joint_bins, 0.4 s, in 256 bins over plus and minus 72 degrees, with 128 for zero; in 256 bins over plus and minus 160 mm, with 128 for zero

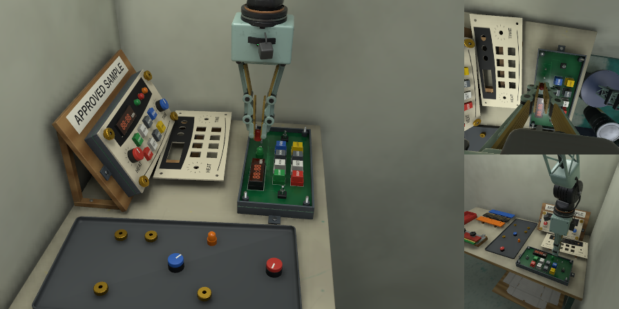R joints 17 39 106 2 35 72, 751 -209 92, 1 2 -100, -100 0 -1, 12. Torso joints 145. Base. Camera 706 673 604, 10 -83 -56, -99 -12 0

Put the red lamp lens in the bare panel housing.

130 130 129 128 125 126 0 128 128 128 128
